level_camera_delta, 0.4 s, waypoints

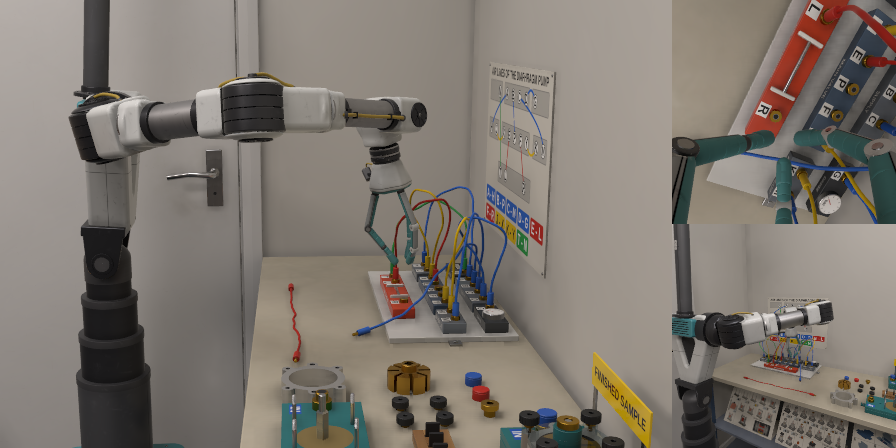R 137 452 1762, 19 98 3, 98 -19 1, 22, tips 0 -17 200, 15 9 199, -15 9 199. Base. Camera 583, 0 21 98, 100 0 0

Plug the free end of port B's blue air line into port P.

R491509485502566513501t500499500i500500500m499501500 B500500500
